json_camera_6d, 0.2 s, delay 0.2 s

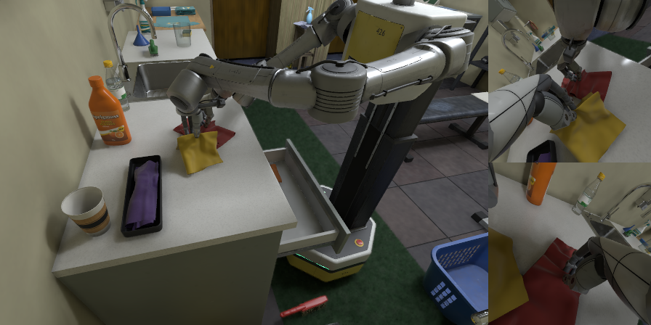R -158 -154 1010, -4 74 67, -85 -38 37, 0, tips 18 45 132, 24 61 135, 6 62 134, -11 58 132. L -160 -96 834, -4 74 67, 25 66 -71, 0, tips 18 -46 132, 24 -62 135, 6 -62 135, -12 -58 131. Base. Camera 1505, 3 -75 -66
{"right": {"position": [-0.158, -0.154, 1.010], "rotation": [-0.529, 0.552, -0.645, -0.848, -0.379, 0.371], "gripper": 0.000, "thumb": [0.018, 0.045, 0.132], "index": [0.024, 0.061, 0.135], "middle": [0.006, 0.062, 0.134], "ring": [-0.011, 0.058, 0.132]}, "left": {"position": [-0.160, -0.096, 0.834], "rotation": [0.966, -0.147, 0.211, 0.255, 0.658, -0.709], "gripper": 0.000, "thumb": [0.018, -0.046, 0.132], "index": [0.024, -0.062, 0.135], "middle": [0.006, -0.062, 0.135], "ring": [-0.012, -0.058, 0.131]}, "base": [0.000, 0.000, 0.000]}

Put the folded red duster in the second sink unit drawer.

{"right": {"position": [-0.157, -0.159, 1.004], "rotation": [-0.537, 0.549, -0.640, -0.843, -0.384, 0.377], "gripper": 0.000, "thumb": [0.019, 0.057, 0.127], "index": [0.023, 0.051, 0.131], "middle": [0.006, 0.057, 0.133], "ring": [-0.011, 0.058, 0.132]}, "left": {"position": [-0.160, -0.096, 0.834], "rotation": [0.966, -0.147, 0.211, 0.255, 0.657, -0.710], "gripper": 0.000, "thumb": [0.019, -0.060, 0.127], "index": [0.023, -0.052, 0.131], "middle": [0.006, -0.058, 0.133], "ring": [-0.012, -0.059, 0.131]}, "base": [0.000, 0.000, 0.001]}
